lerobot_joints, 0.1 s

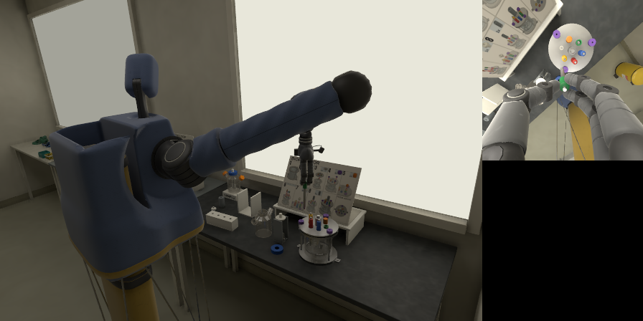R joints 127 49 -123 121 -76 19 -71, 645 -309 380, -3 0 -100, -68 -74 2, 5, tips 0 -15 175, 15 12 178, -15 12 177. Torso joints 809. Base. Camera -448 -1109 954, 63 71 -33, 73 -68 -6
{"j1.pos": 126.8, "j2.pos": 49.2, "j3.pos": -123.2, "j4.pos": 120.6, "j5.pos": -75.8, "j6.pos": 18.9, "j7.pos": -70.9, "grip.pos": 3, "thumb_x.pos": 0.0, "thumb_y.pos": -15.2, "thumb_z.pos": 175.3, "index_x.pos": 15.2, "index_y.pos": 12.3, "index_z.pos": 177.5, "middle_x.pos": -15.2, "middle_y.pos": 12.0, "middle_z.pos": 177.0, "t1.pos": 808.8, "forward.pos": 0.0, "left.pos": 0.0, "turn_left.pos": 0.0}

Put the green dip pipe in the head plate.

{"j1.pos": 128.4, "j2.pos": 52.0, "j3.pos": -126.1, "j4.pos": 117.7, "j5.pos": -77.3, "j6.pos": 18.4, "j7.pos": -79.4, "grip.pos": 0, "thumb_x.pos": 0.0, "thumb_y.pos": -2.9, "thumb_z.pos": 169.8, "index_x.pos": 15.2, "index_y.pos": 3.4, "index_z.pos": 173.4, "middle_x.pos": -15.2, "middle_y.pos": 3.1, "middle_z.pos": 173.2, "t1.pos": 808.0, "forward.pos": 0.0, "left.pos": 0.0, "turn_left.pos": 0.0}
